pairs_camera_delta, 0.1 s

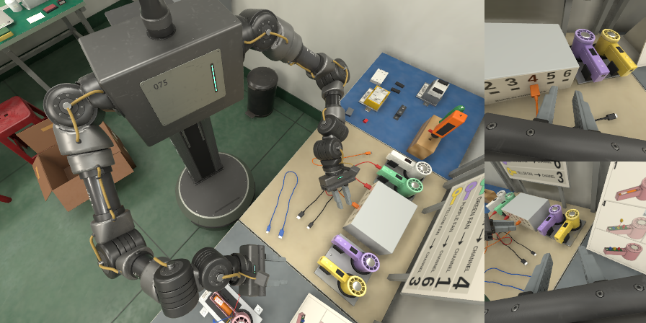R 103 290 605, 82 27 50, -1 89 -45, 43. L 366 150 818, 35 92 17, -92 37 -15, 26. Base. Camera 894, -2 -45 -89

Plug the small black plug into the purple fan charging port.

R: position x=+0 y=+0 z=+0 | L: position x=-20 y=+9 z=-1 rotation rx=+0.8 ry=+7.1 rz=+15.5 | base forward=+0 left=+0 turn_left=+0.0
